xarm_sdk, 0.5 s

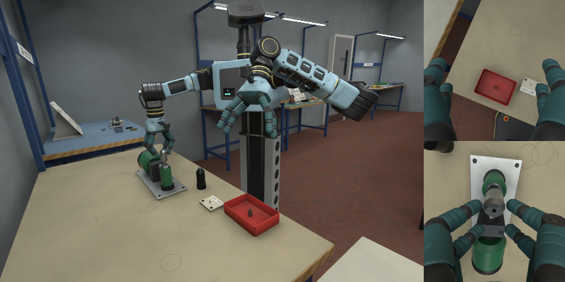R 501 -105 158, 0 0 -100, 98 -20 0, 28, tips 18 -22 131, 19 22 131, -19 22 131, -19 -22 131. L 504 266 281, 55 4 -83, 7 -100 0, 112, tips 19 66 131, 19 -66 131, -19 -66 131, -19 66 131. Base. Camera 948 521 399, -74 -62 -27, -63 78 -6
right.set_servo_cartesian([501.3, -105.3, 157.8, -179.9, 0.0, 78.6])
right.set_gripper_position(216)
right.move_thumb(18.3, -22.2, 131.3)
right.move_index(18.6, 22.4, 131.2)
right.move_middle(-18.6, 21.8, 131.0)
right.move_ring(-18.6, -21.9, 131.1)
left.set_servo_cartesian([504.5, 266.1, 280.6, -179.9, -33.8, 4.1])
left.set_gripper_position(850)
left.move_thumb(18.6, 66.0, 130.9)
left.move_index(18.6, -66.0, 131.2)
left.move_middle(-18.6, -65.7, 131.3)
left.move_ring(-18.6, 65.8, 131.2)
base.move(0.0, 0.0, 0.0)

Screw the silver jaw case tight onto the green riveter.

right.set_servo_cartesian([521.4, -95.9, 158.6, -180.1, 0.1, 150.1])
right.set_gripper_position(213)
right.move_thumb(18.3, -22.4, 130.8)
right.move_index(18.6, 22.1, 131.2)
right.move_ring(-18.6, -21.6, 131.2)
left.set_servo_cartesian([504.3, 266.4, 280.6, -179.9, -33.8, 4.1])
left.move_thumb(18.6, 66.2, 130.8)
left.move_index(18.6, -66.2, 130.7)
left.move_middle(-18.6, -65.7, 131.2)
left.move_ring(-18.6, 66.2, 131.1)
base.move(0.0, 0.1, 0.0)
